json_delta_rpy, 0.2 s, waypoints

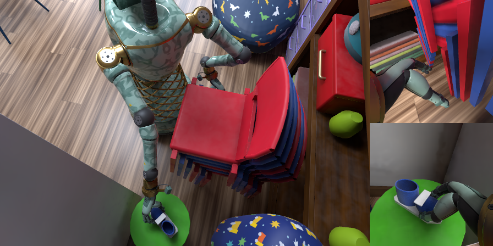R 571 -309 297, 54 19 -82, 29 -96 -3, 41, tips 13 13 105, 18 65 105, 4 69 106. L 222 213 235, 30 -39 -87, -79 -61 0, 81, tips 13 7 104, 18 -86 105, 3 -86 105. Camera 653 -228 1307, -34 20 -92, 52 86 0

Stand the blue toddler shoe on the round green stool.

{"right": {"position": {"x": -0.6, "y": -1.0, "z": -4.4}, "rotation": {"roll": 0.0, "pitch": -0.1, "yaw": -0.1}, "grip": 0.30, "thumb": {"thumb_x": 2.0, "thumb_y": 31.2, "thumb_z": -9.1}, "index": {"index_x": -1.4, "index_y": -21.2, "index_z": -5.2}, "middle": {"middle_x": 0.5, "middle_y": -13.9, "middle_z": -3.8}}, "left": {"position": {"x": 0.0, "y": 0.0, "z": -0.2}, "rotation": {"roll": 0.2, "pitch": 0.0, "yaw": -0.7}, "grip": 0.99, "thumb": {"thumb_x": -0.4, "thumb_y": 0.9, "thumb_z": -0.2}, "index": {"index_x": -0.1, "index_y": 0.0, "index_z": 0.0}, "middle": {"middle_x": 0.0, "middle_y": -0.3, "middle_z": -0.1}}}
